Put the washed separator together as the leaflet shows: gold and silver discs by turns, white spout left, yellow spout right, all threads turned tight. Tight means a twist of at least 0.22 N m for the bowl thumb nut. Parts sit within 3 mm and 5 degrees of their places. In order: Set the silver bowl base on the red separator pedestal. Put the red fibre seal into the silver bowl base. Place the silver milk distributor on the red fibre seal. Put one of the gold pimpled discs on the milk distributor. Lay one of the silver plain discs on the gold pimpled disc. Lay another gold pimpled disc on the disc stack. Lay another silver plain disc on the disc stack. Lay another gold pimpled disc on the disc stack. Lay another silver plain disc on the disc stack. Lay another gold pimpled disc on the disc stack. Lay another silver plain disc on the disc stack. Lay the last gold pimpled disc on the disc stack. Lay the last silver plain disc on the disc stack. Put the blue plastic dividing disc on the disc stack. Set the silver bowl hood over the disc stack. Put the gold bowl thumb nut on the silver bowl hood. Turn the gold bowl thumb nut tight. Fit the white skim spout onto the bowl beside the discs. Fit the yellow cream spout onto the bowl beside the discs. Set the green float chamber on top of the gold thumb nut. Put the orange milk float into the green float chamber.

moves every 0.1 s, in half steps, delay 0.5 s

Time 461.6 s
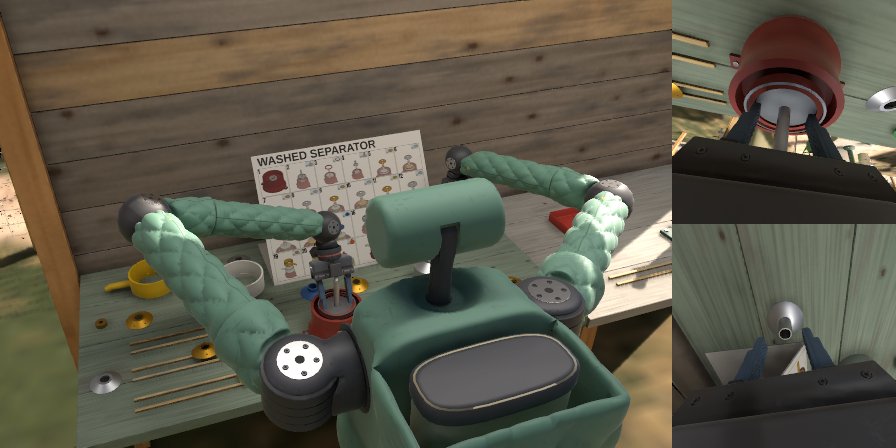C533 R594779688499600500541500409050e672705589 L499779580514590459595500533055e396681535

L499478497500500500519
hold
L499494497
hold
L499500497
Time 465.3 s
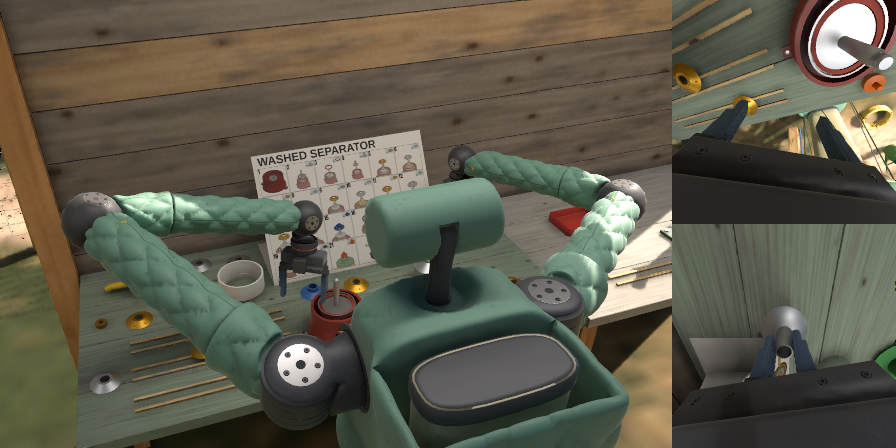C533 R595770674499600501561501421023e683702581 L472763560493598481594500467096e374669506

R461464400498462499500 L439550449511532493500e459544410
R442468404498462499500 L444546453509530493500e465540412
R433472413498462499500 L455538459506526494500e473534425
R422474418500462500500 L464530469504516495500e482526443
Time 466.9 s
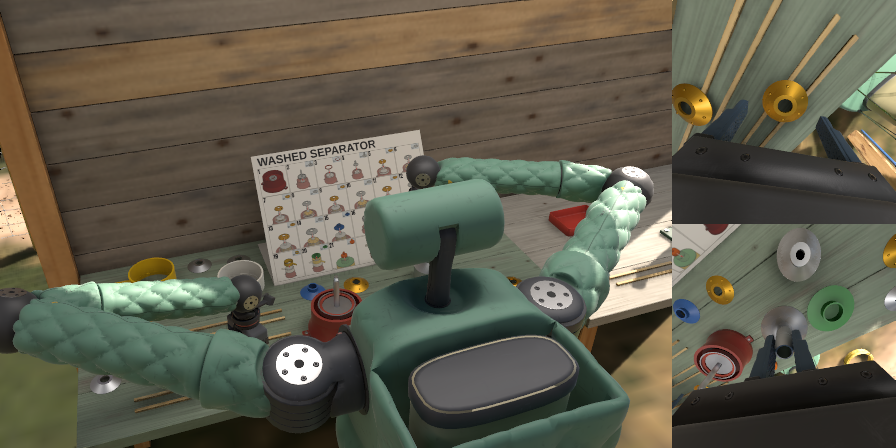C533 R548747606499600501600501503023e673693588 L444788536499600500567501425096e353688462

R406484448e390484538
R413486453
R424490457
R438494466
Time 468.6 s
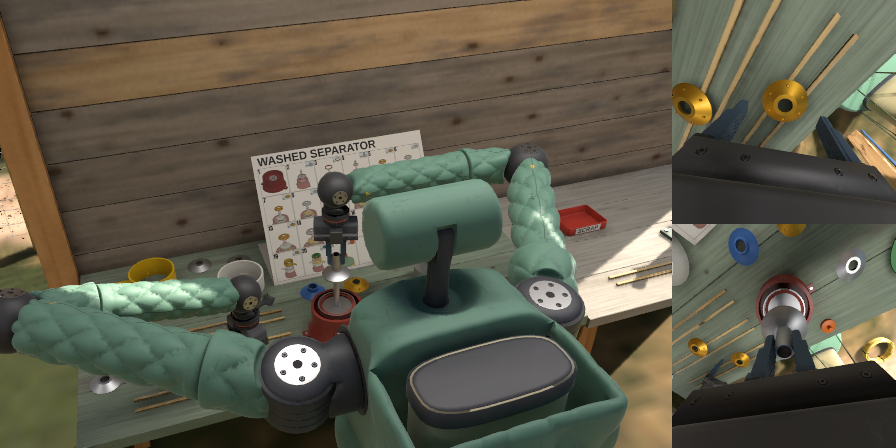C533 R498744581499600501600501503023e622688607 L444788536499600500567501425096e353688462

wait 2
R501510498
R501524498
R501536498e490522503
R503542499e495522502
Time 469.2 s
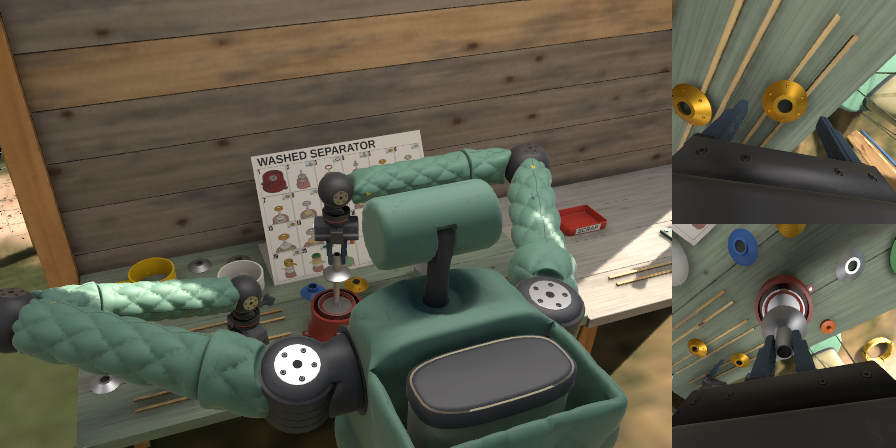C533 R499744581499600501600501503023e623688607 L444788536499600500567501425096e353688462

R503544499
R503544499
R503544499
R503546497
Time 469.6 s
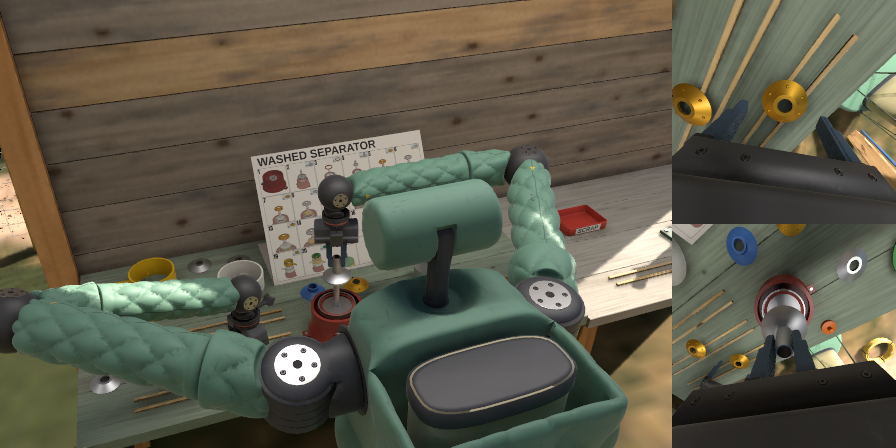C533 R499749581499600501600501503023e622690607 L444788536499600500567501425096e353688463

R503546497
R503542499
R503536499
R503528499
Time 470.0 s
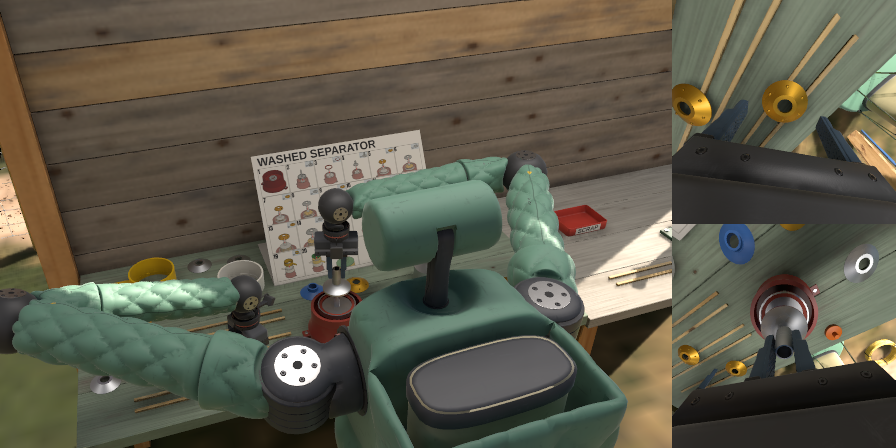C533 R498758581499600501600501503023e622696608 L444788536499600500567501425096e353688462

R503514497
hold
hold
hold
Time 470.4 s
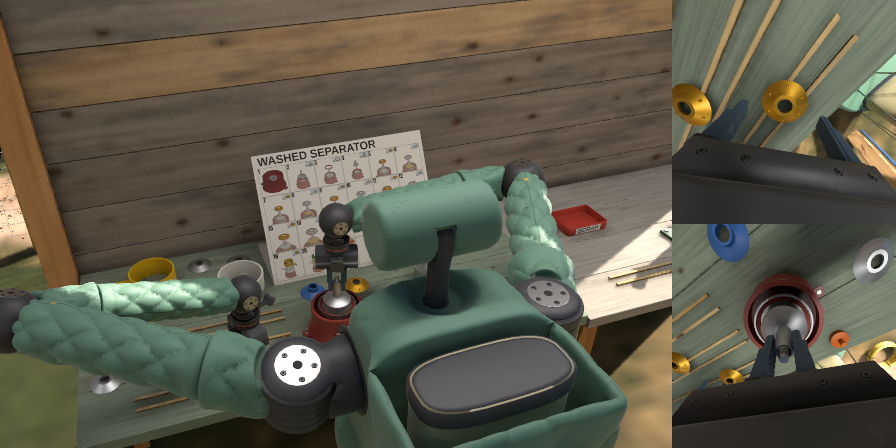C533 R498769581499600501600501503023e622701608 L444788536499600500567501425096e353688462

R503496499
hold
hold
hold
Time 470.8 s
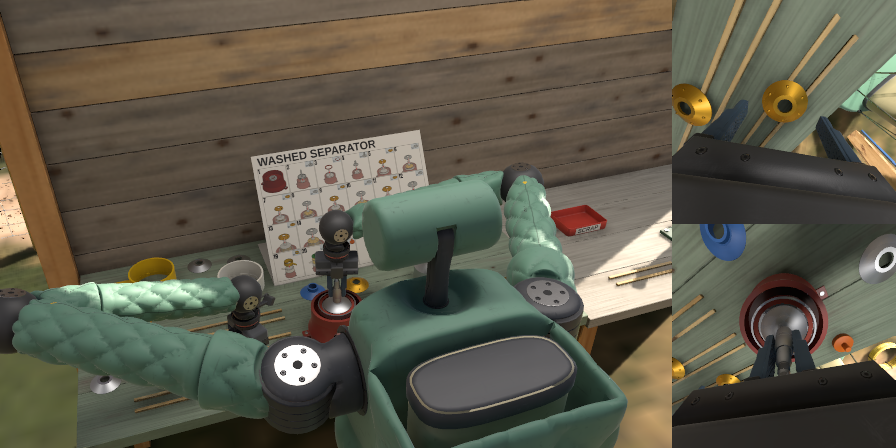C533 R498771581499600501600501503023e621702608 L444788536499600500567501425096e353688462

R503498499500500500521 L505514498
L505532498
L503542497e498536512
L503540499e497546508
L503532497e499538508
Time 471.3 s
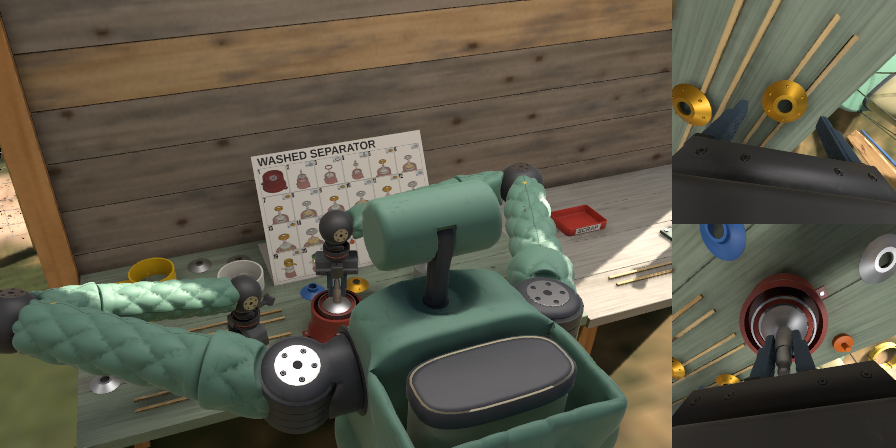C533 R498771581499600500600501503023e621702608 L444788536499600500567501425096e353688462

L503522499e499522508
L503510499e501510509
R503492499 L503502499500500500470e501500509
R503472497
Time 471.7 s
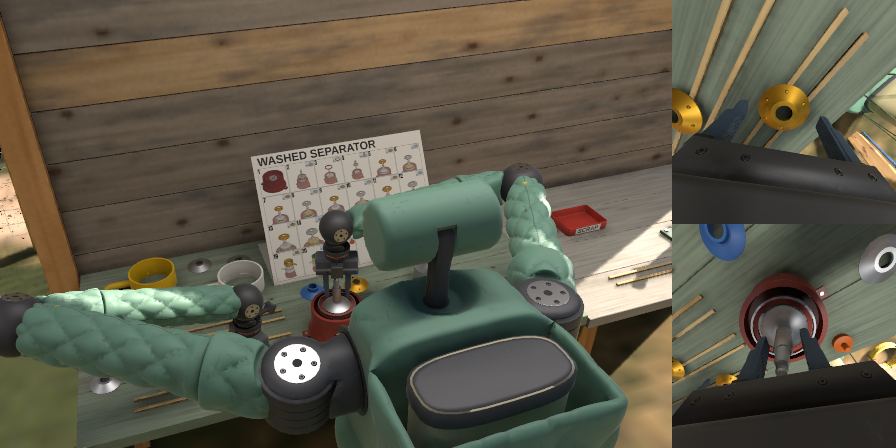C533 R499771581499600500600501503044e621703608 L444796536499600500567500425096e353695464

R503448497
R503422499
R506406500
R534414505
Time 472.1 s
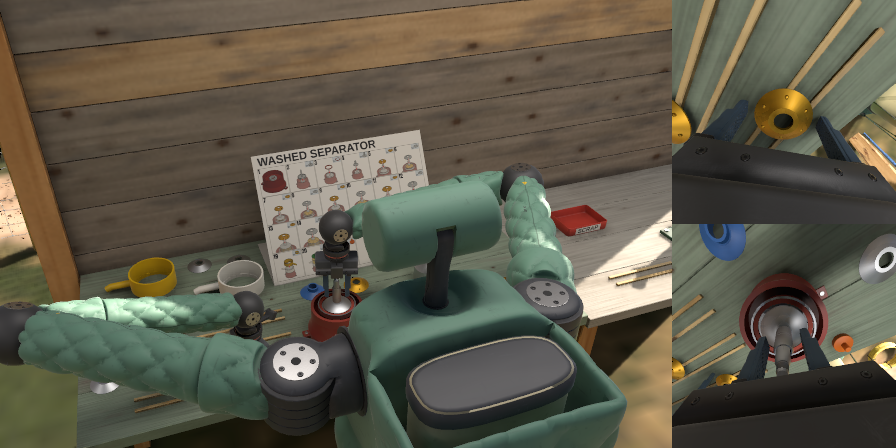C533 R498771581499600500600501503044e621702608 L444800536499600500567500425096e353697465

R568438513500500500540e565472484
R593470517498500499540e594486478
R603492521500500500540 L503492499
R603508521500500500538 L504472501
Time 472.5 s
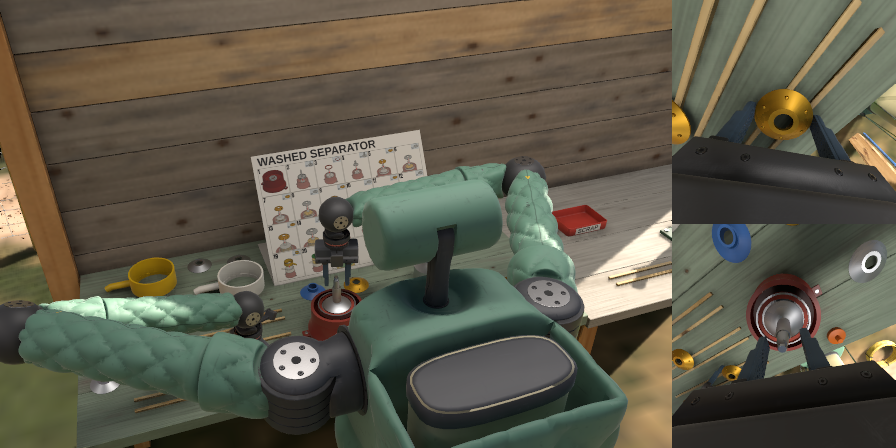C533 R499754581499600501600501503044e622695608 L444800536499600500567500425077e353697465

R603516521 L507448505
R602520518 L520424515500490500500
R602524518e596518455 L535410527500478500500e510462537
R597532519e588518452 L550412539500472500500e521454567
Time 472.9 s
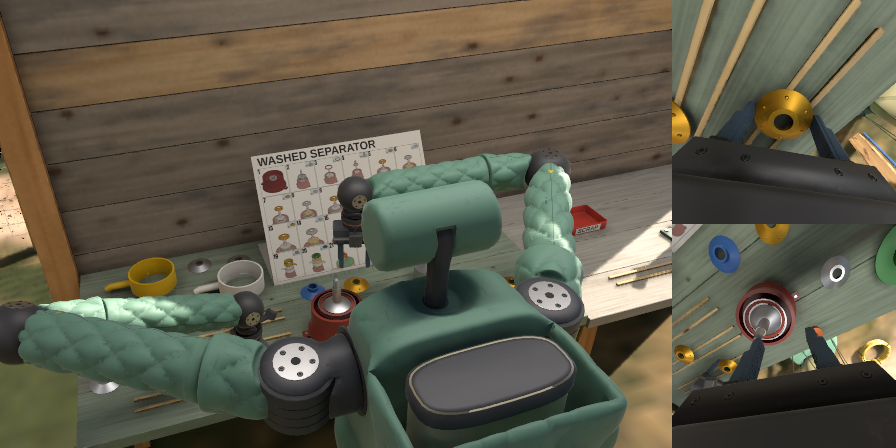C533 R516749585499600500600501503080e641691603 L444799536499600500567500425077e353697464

R595540520e582524452 L561418549500470500500e528454584
R591554519e576530450 L570426556500470500500e536458597
R580562515 L571434558500470500500e542462599
R566574512 L574438562500470500500e546464600
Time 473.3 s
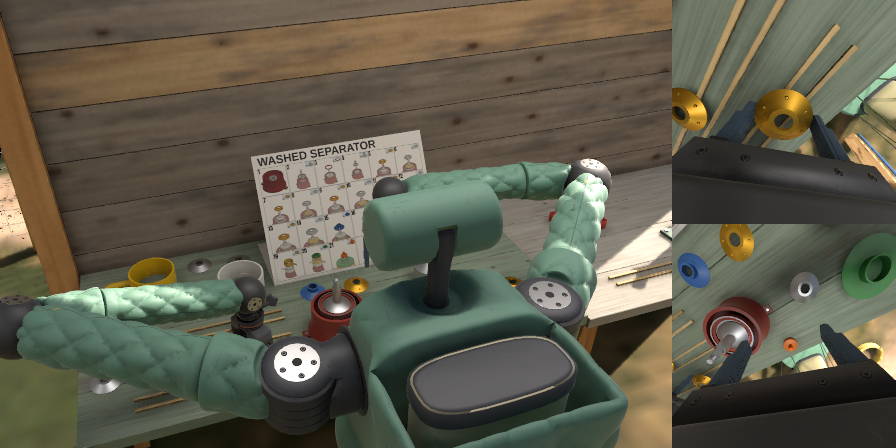C533 R540754590499600500600501503096e664695593 L449783540500600500574500433077e353691466

R550580509 L575444560501472498500e551466596
R532576505 L574446562501470498500
R518566502 L575446564502470501500
R507552498 L576450562502470501500e564470590
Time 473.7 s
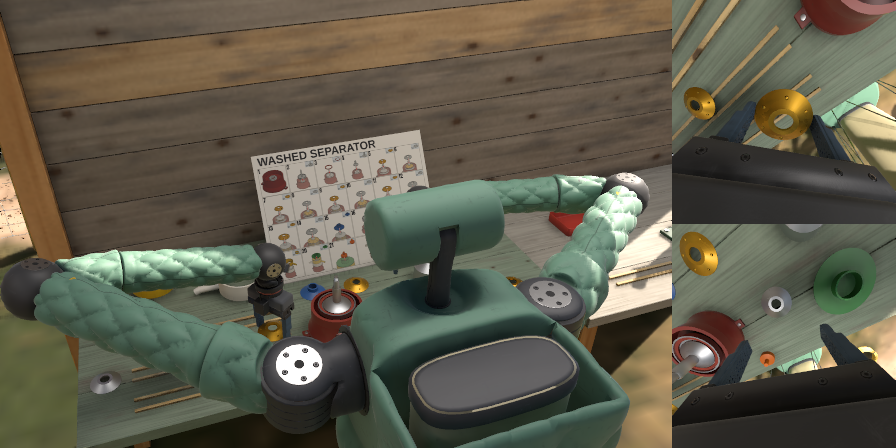C533 R556765593499600500600501503096e682700582 L462769551499600500586501449077e361681485

R501538498 L576452562501472498500e568472585
R499516497 L570464556501474498500e563482575
L565476552501476498500e561488570
L550498540502482501500
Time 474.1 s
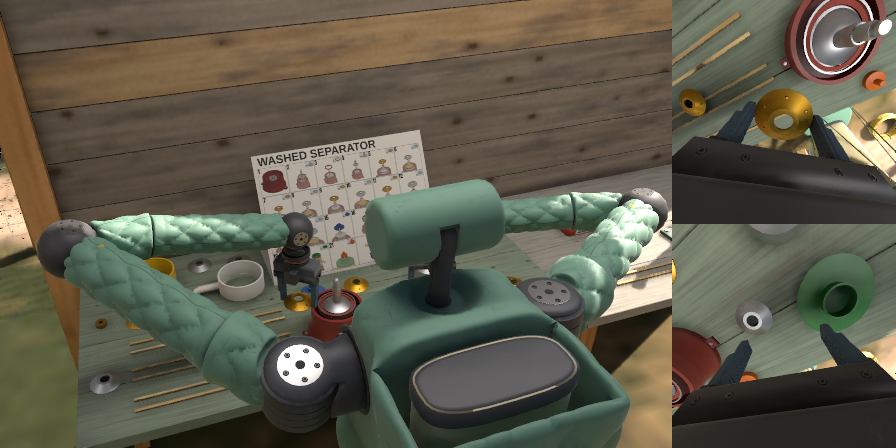C533 R565783595499600500600501503096e688707577 L481756567499600500596501472077e372673504

R499496497 L533518526502488501500
L517528512
L505526504501498498500
L498514499
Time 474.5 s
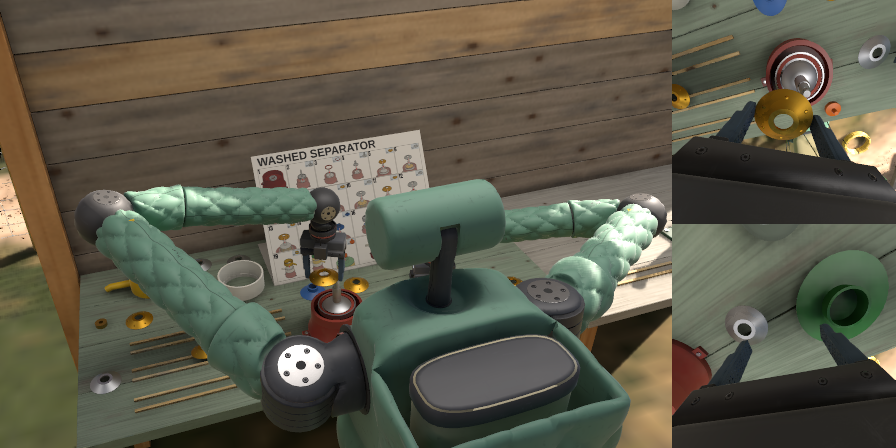C533 R565787595499600500600501503096e688709577 L494751578499600500599500488077e386667520

hold
hold
hold
hold
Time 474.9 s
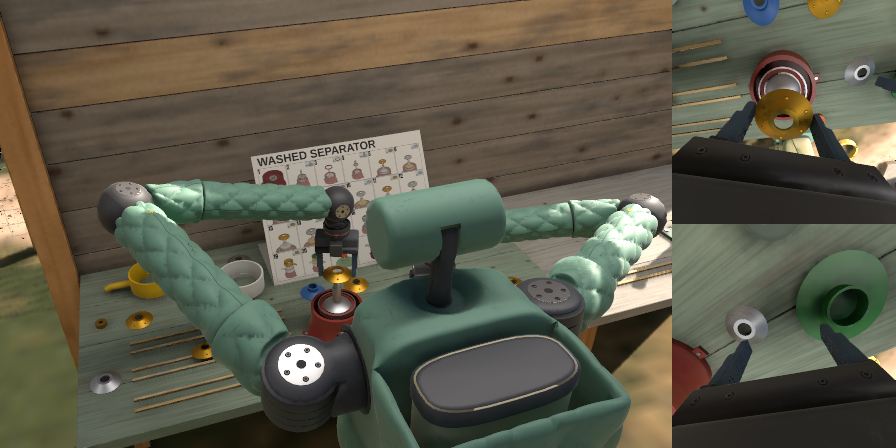C533 R565787595499600500600501503096e688709577 L499756582499600500600501494077e390669526

hold
hold
hold
hold
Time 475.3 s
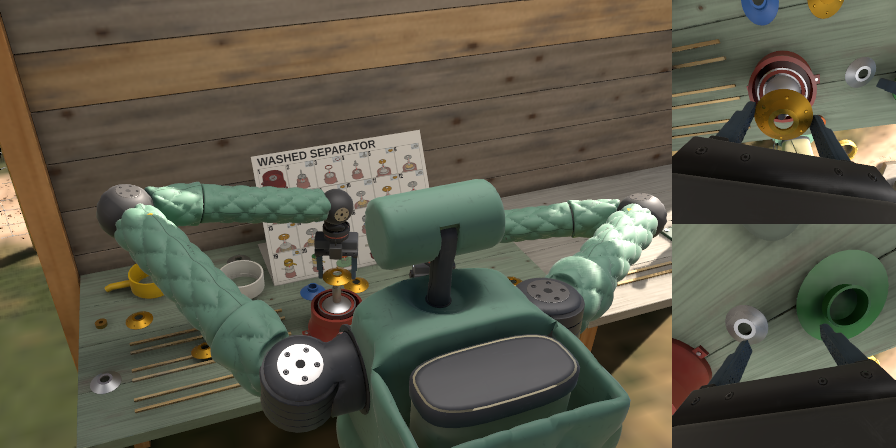C533 R565787595499600500600501503096e688709577 L499756582500600500600500494077e390670526

R495496496 L496498494
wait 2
L499496497
hold
L499498497
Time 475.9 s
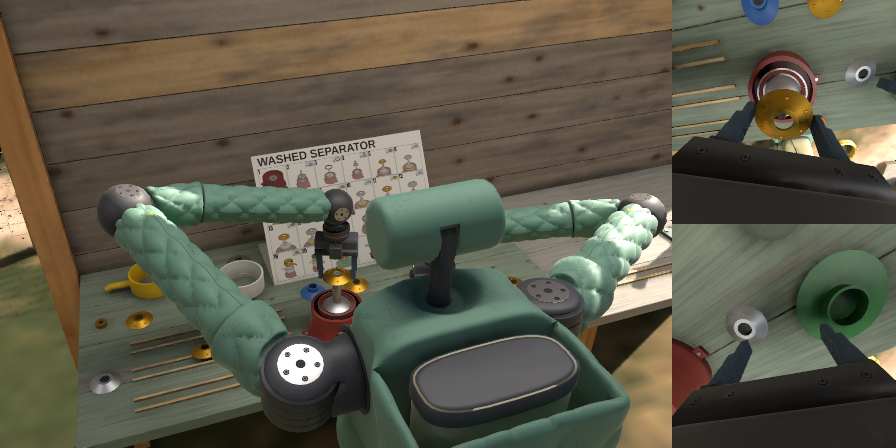C533 R564787595499600500600501503096e687709577 L499756582500600500600500494077e390670526

L499508497
L497520497
L496530499
L498536499
L499540497e509526516
L499542497e509526516
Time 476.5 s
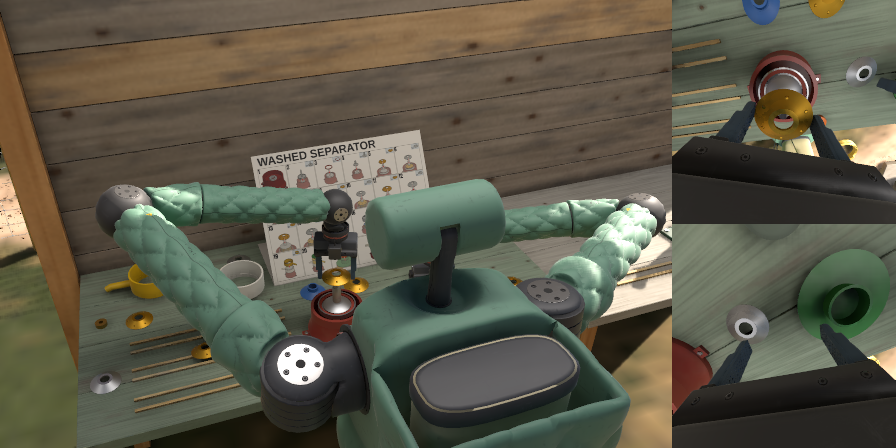C533 R564787595499600500600501503096e687709577 L498757582500600500600500494077e389671526

L499542497e506526513
L499542497
L499534497
R499496497 L499524497
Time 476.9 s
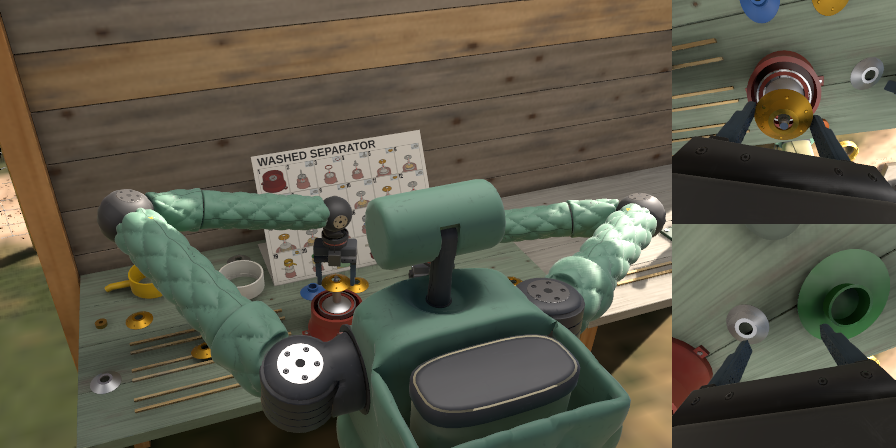C533 R564787595499600500600501503096e687709577 L498764582500600500600500494077e390675527

L499512497
hold
hold
hold
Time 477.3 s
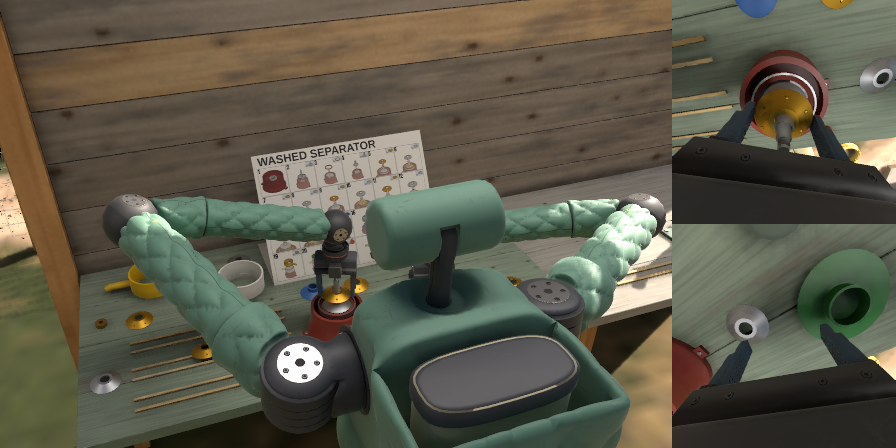C533 R564787595499600500600501503096e687709577 L498773582500600500600500494077e390679529

R477504500 L499498497500500500518
R452512505
R430522507e424516554 L499498497
R421530507e417520556
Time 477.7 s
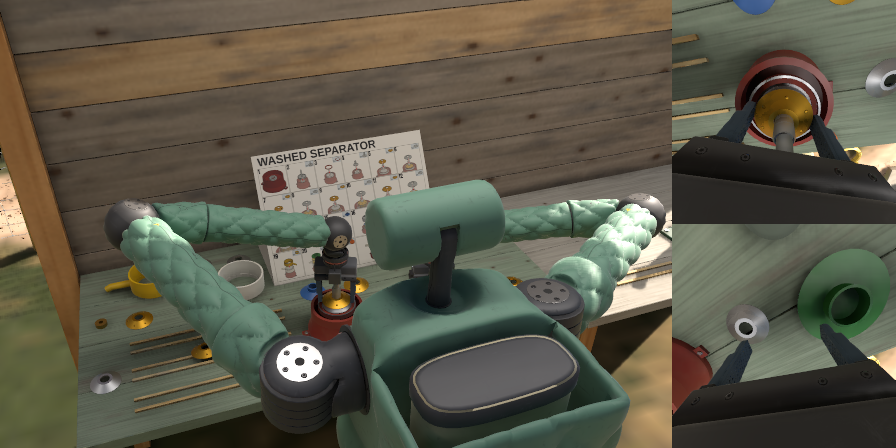C533 R564787595499600500600501503096e687709577 L498776582500600500600500494077e390681529

R439542504e432524542
R470550502 L501494498
R492540499 L501470496
R499530496 L498446493
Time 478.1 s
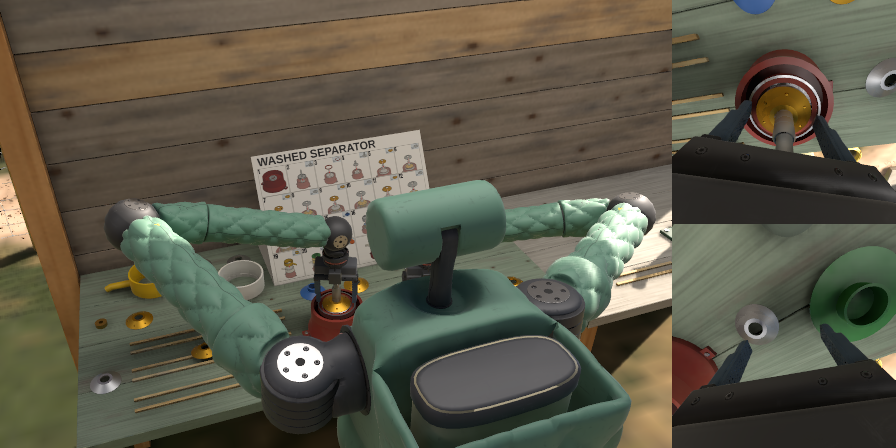C533 R556789596499600500600501503096e679711584 L498776582500600500600500494095e390681529

R499512496 L478438478500502500500
R499502497500500500470 L455446459500504500500e460472450
R497502497500500500500 L435476444500506500500
L424504440500506500500
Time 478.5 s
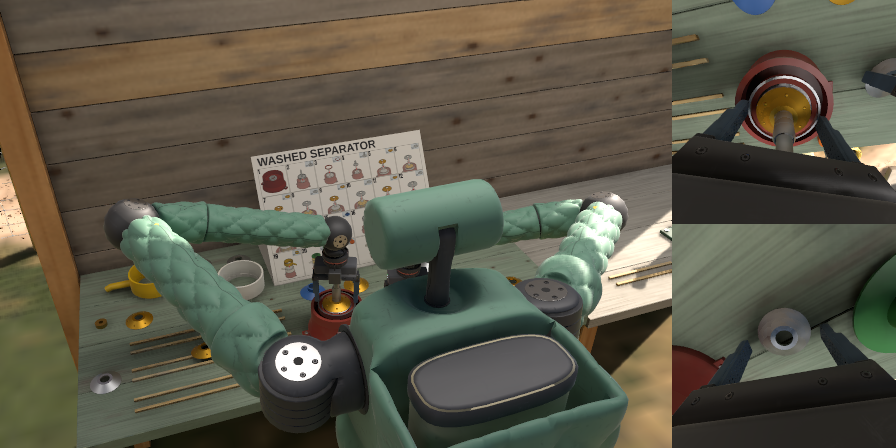C533 R547799597499600500600501503096e670715589 L498774582500600500600500494095e390680529

L413524445500508500500
L407526457500508500500e441524420
L404526467500508500500e444522417
L401526474500510500500e448526417
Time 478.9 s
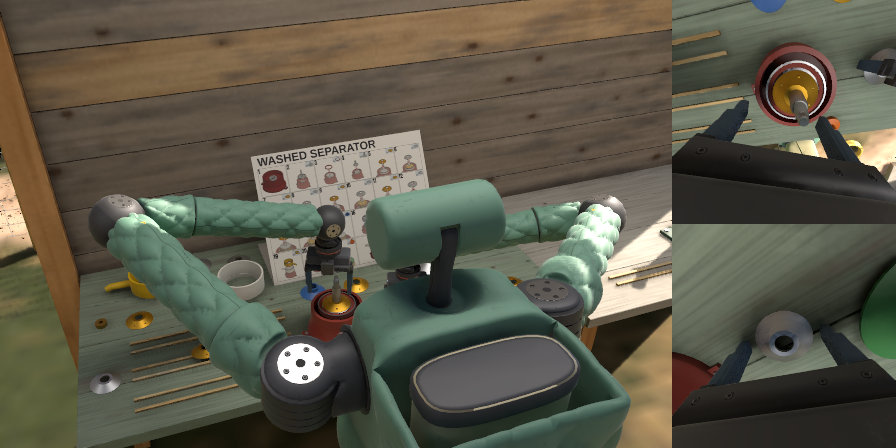C533 R547801597500600500600500503076e669716589 L490764575499600500600501491095e382674519

L397528479499510502500e452530418
R501498498 L400526484499508502500e462526426
R501480498 L399528486499508502500e466526427
R499454497 L400526489500508500500e469524426
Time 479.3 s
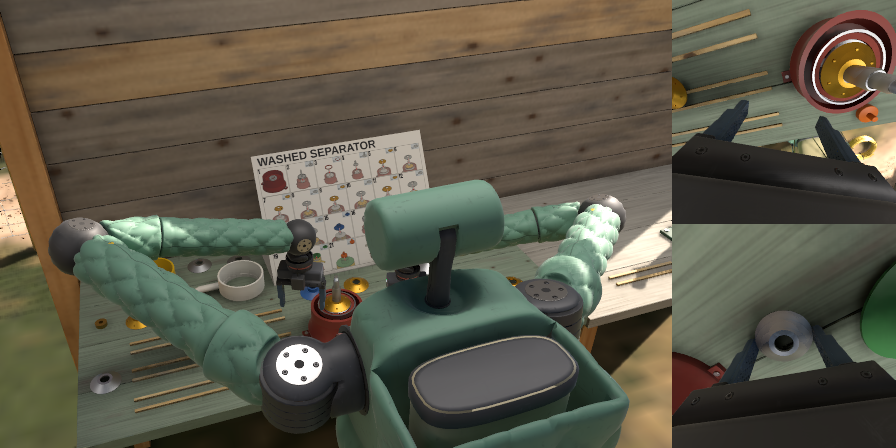C533 R547801597500600500600500503076e670716589 L471770565500600501599500486095e369678501

R495422496 L398526488500508500500e474524430
R489404494 L398526488500508500500e477524433
R479398493 L401524491499508502500e482522443
R470400488 L403524494499508502500e487520451
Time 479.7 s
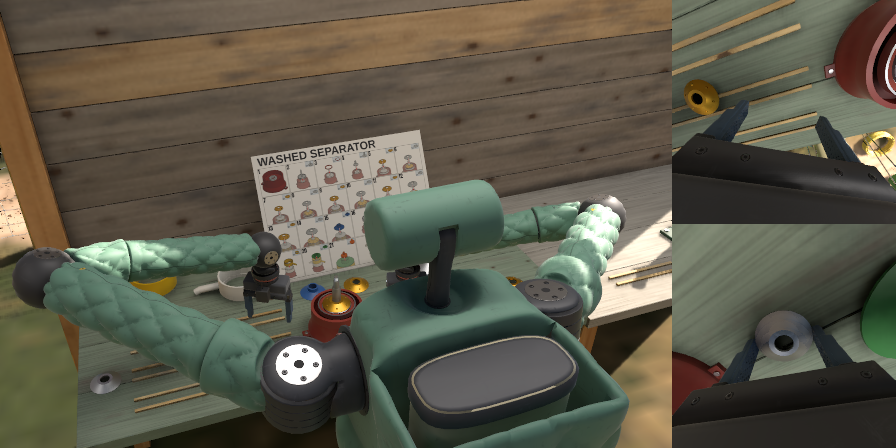C533 R547799597499600500600501503076e670716589 L447777562500600500598500478095e359683482

R458404486 L415522494502508501500e491516459
R449410482 L428518494502506501500
R436418478 L445512494
R427430473e421468538 L461508495
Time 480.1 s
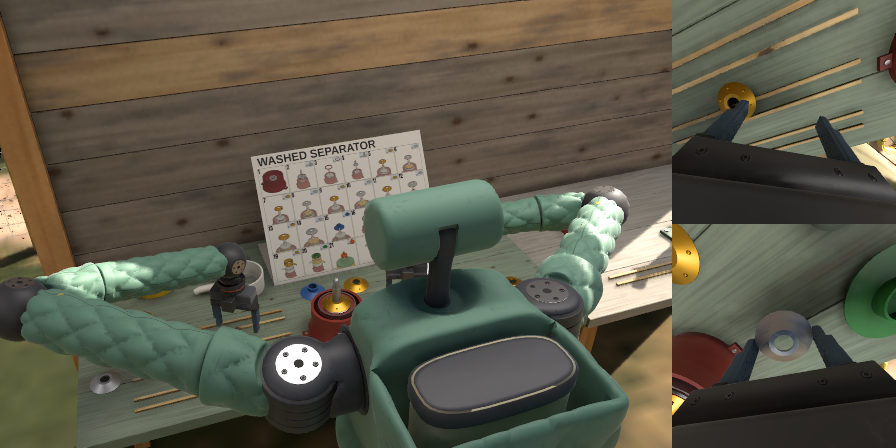C533 R545782596499600500600501503076e670708590 L427782560500600500596500473095e353688465

R419440472e406470539 L482502498
R415450471e400476537
R413458470e397480534
R415466471
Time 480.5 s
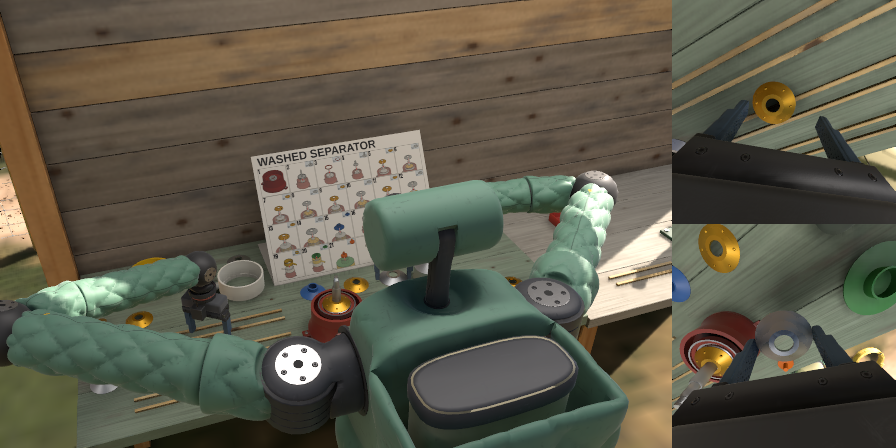C533 R533763593500600500600500503076e660700596 L411787559500600500595500469095e351691455

R421478471
R429490473
R450510480
R470526490
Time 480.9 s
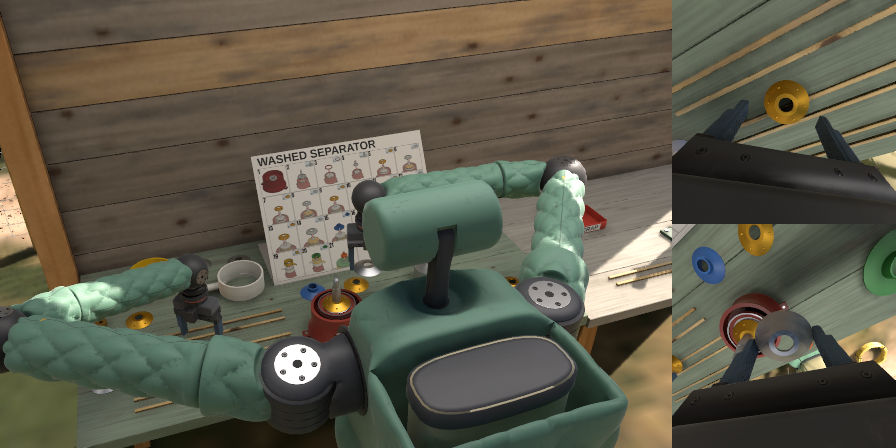C533 R515752587500600500600500503076e640693603 L409788559500600500595500469095e351691454

R487530494
R499524497
R503514499
hold
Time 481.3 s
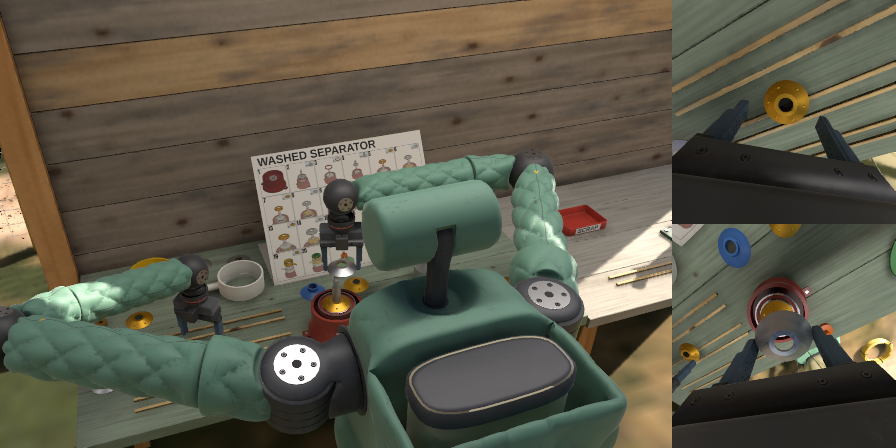C533 R500751582500600500600500503076e623693607 L409788559500600500595500469095e351691454

hold
hold
hold
hold
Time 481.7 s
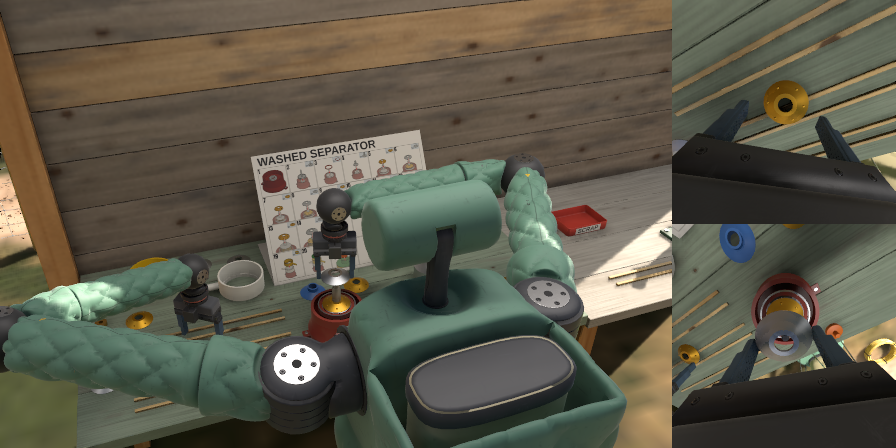C533 R498756581499600500600501503076e621696608 L409788559500600500595500469095e351691454

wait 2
R507496498 L506496500
hold
R504498499
L503496499
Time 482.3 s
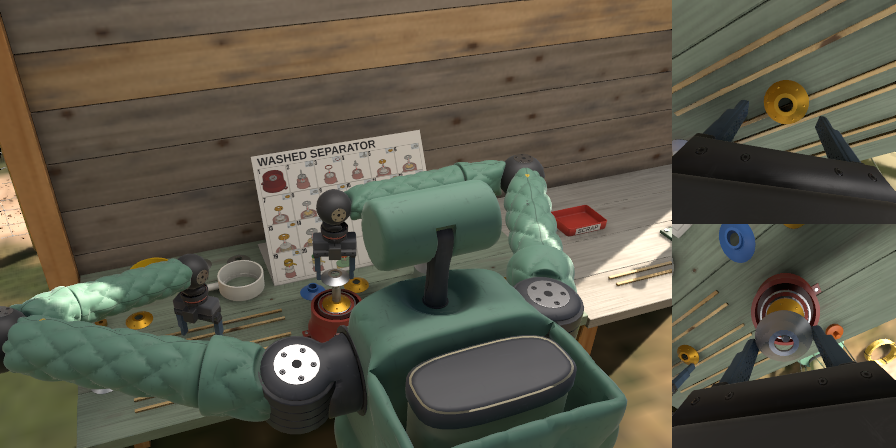C533 R498756581500600500600500503076e621696608 L409788559500600500595500469095e351691454

hold
hold
R503504497
R505516498
R505528498e497516501
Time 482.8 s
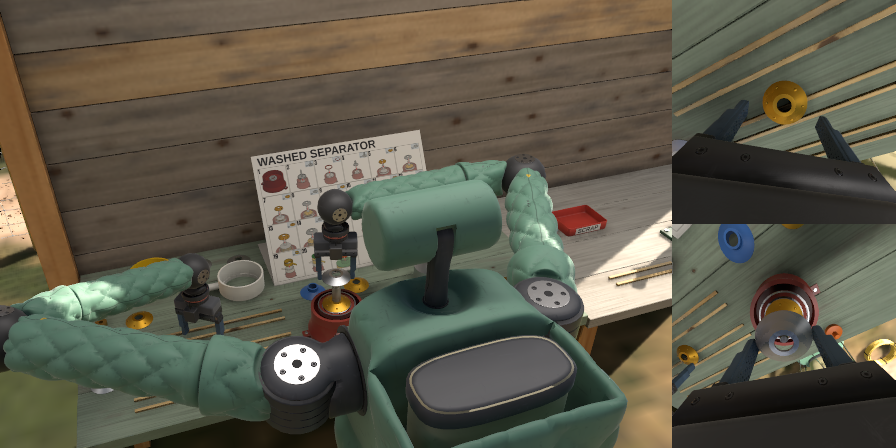C533 R498756581500600500600500503076e622696608 L409788559500600500595500469095e351691454

R503538499
R501540498
R501542498
R503542499
R503542499
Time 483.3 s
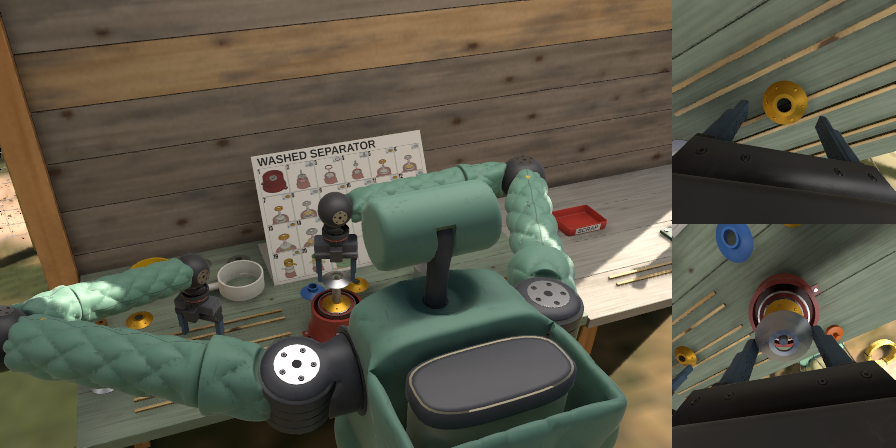C533 R499761581500600500600500503076e622698608 L409788559500600500595500469095e351692454

R503536499
R503528497
R503516499
hold
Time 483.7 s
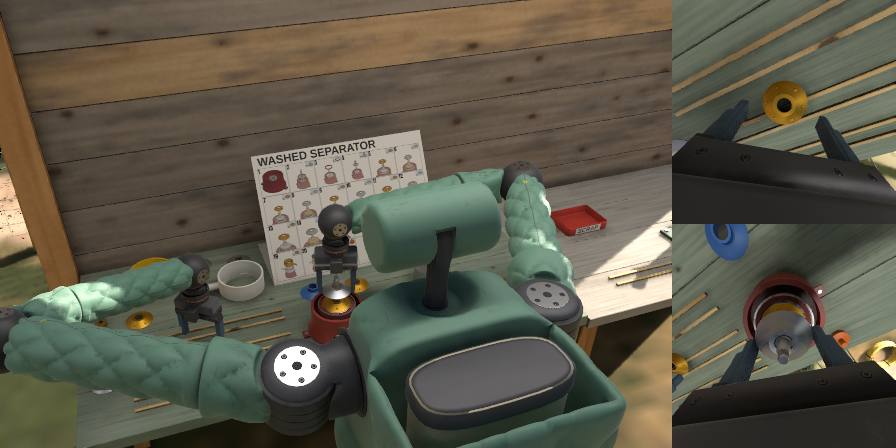C533 R498770581500600500600500503076e621703608 L409788559500600500595500469095e351692454

hold
hold
R503496499500500500518 L503512499488492498500e506494542
L503530497477484494500e511496565
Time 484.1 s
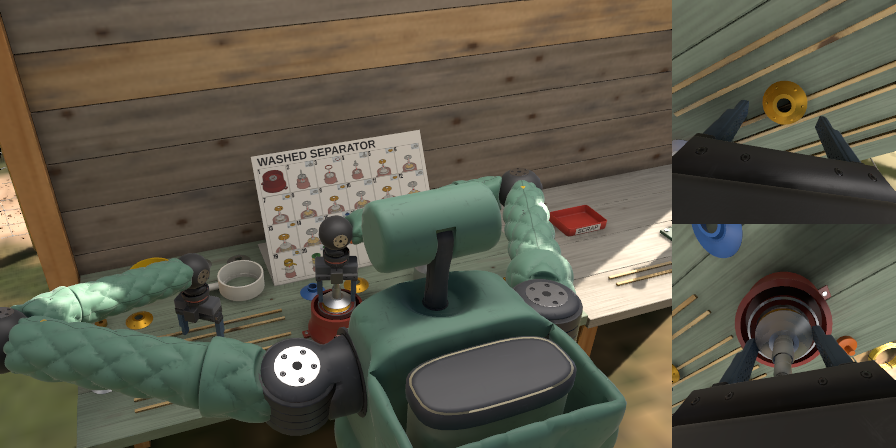C533 R498776581500600500600500503076e621707608 L409788559500600500595500469095e351692454

L505540498475482493500
L504542495479484495500
L504532495487492495500
R501490496 L501526496496498499500
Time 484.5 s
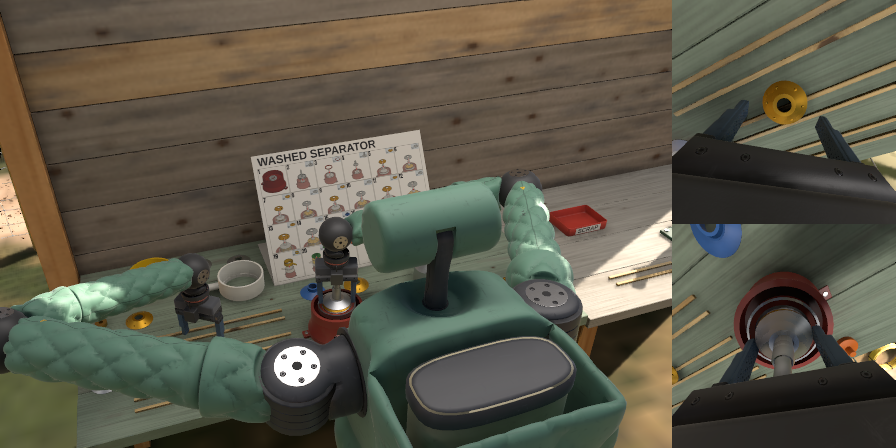C533 R498776581500600500600500503076e621706608 L409789559501600495596498472095e351692456

R503468497 L501514496
R503442499 L503502499500500500472
R503416499 L503500499500500500500
R506400500
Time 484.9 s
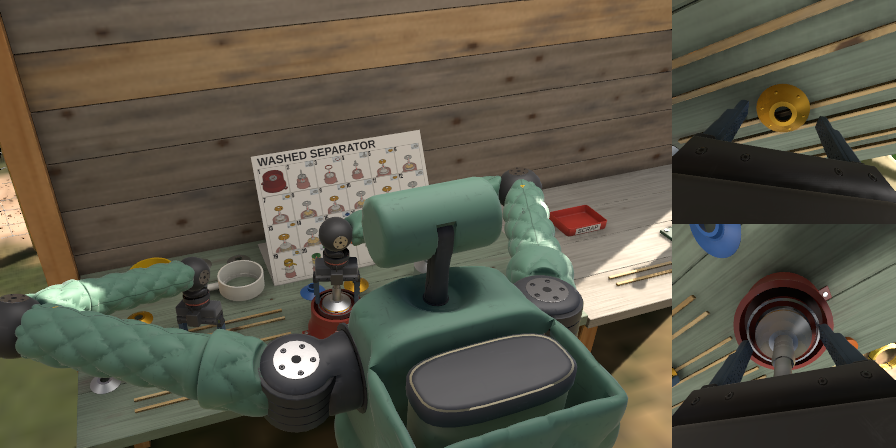C533 R498776581500600500600500503094e621706608 L410797559506598482598491482095e353693464

R523402502
R547420504500500500503
R578456508e578480482
R600492511e598498474 Le502502511
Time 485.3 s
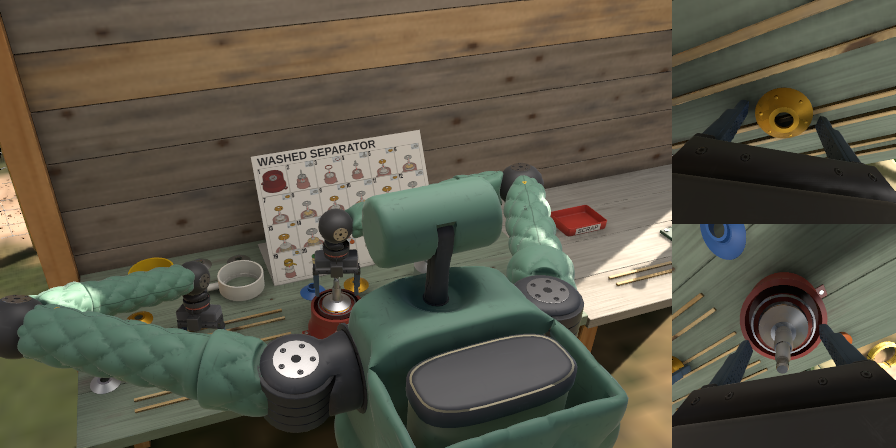C533 R498765581500600500600500503094e621700608 L409799558505598482598491482092e353694465

R608514512
R610522513 L503496499
R608530512 L506476500
R604532511e600522454 L512454502
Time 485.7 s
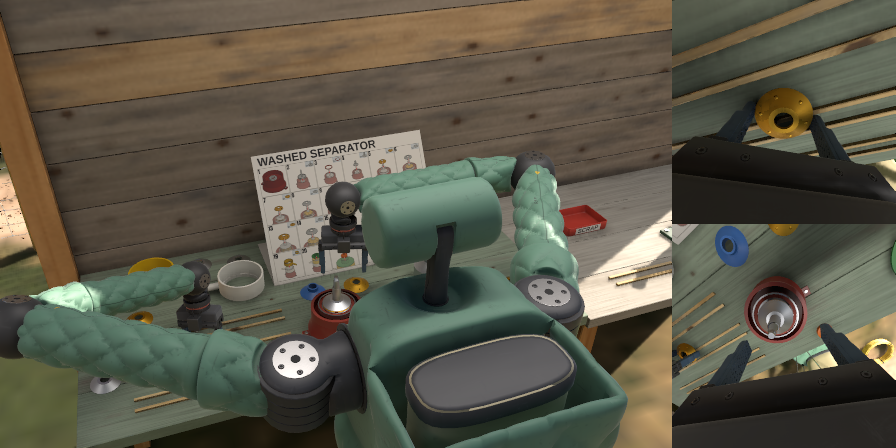C533 R510750582499600500600501503097e632692605 L410799558506598482598491482077e353694465

R606532511e601518448 L533434507502498501500
R606532511e598520443 L559424512504496501500
R608534512e600524437 L578426519506496502500
R607534514e592522435 L586434521506496502500
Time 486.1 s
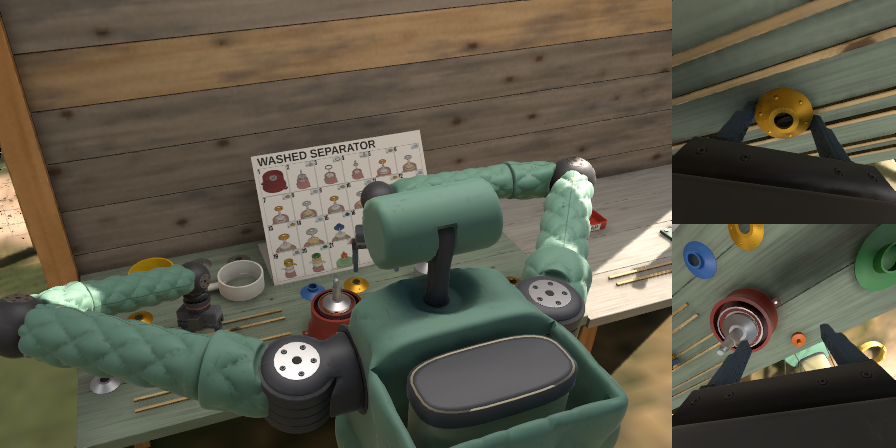C533 R530754585499600500600501503097e656696597 L410798558506598482598491482077e353693465

R605534513e586516430 L590442522504496501500
R606534511e586514424 L591446523504496501500
R606532511e581514420 L593446524506498502500
R606532511e577510419 L594450522506496502500
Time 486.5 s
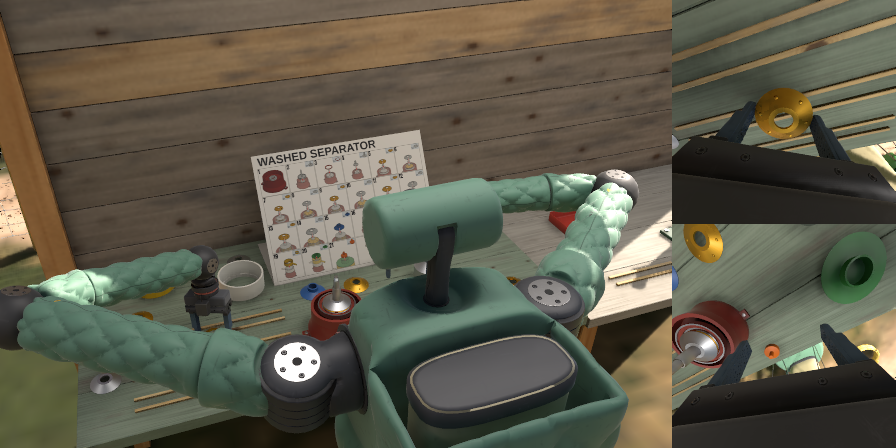C533 R552762588499600500600501503097e679700584 L421784561505599485598493484077e354688468

R606532511 L596450523506496502500
R604532513 L594452522506496502500e542470580
R602532512 L591452523506496500500e543466576
R604532511 L593452524506496500500e547468578
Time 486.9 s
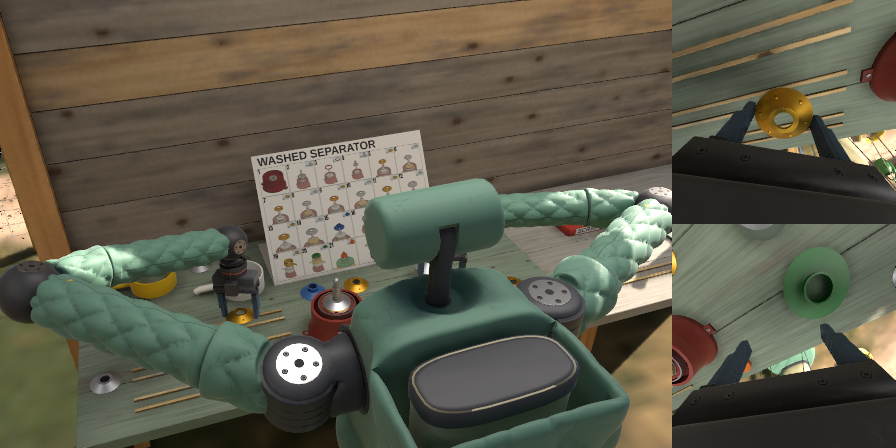C533 R577770591499600500600501503097e699702567 L442771567503599489599495486077e359682480

R600530509 L590454523506496502500e552472577
R602530512 L594452522506496502500e555470578
R602532512 L594458522504496501500e560472578
R598530511 L591462523504496501500e559474573
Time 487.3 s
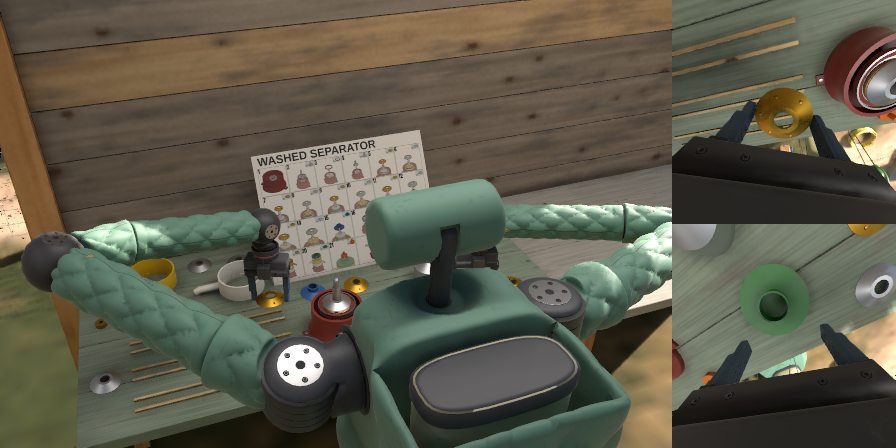C533 R597777594499600500600501503097e714703547 L460762572502600493599497489077e367674496

R588526507 L584474521506498502500e561480570
R576522507 L574484517506498500500e557488562
R557516505 L557504513504498499500e544500551
R539510503 L537522509
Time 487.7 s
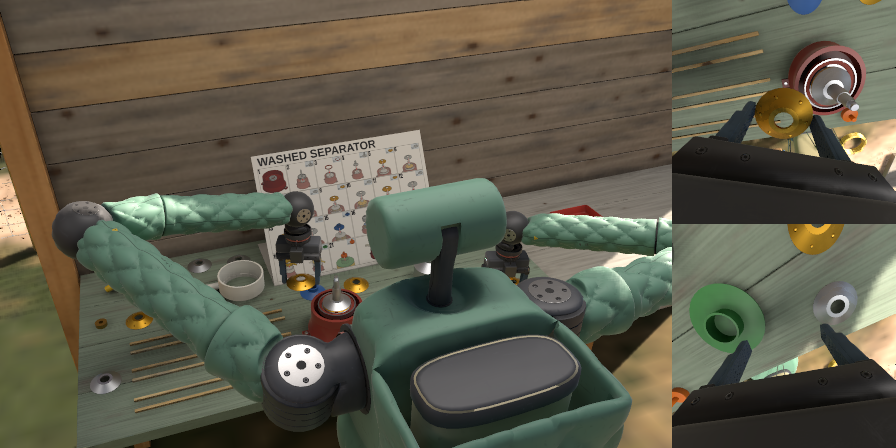C533 R622785597499600500600501503097e723703529 L483752578500600497600499492077e378667511

R519502500 L516530501
L503526499
R499496497 L499514497
hold
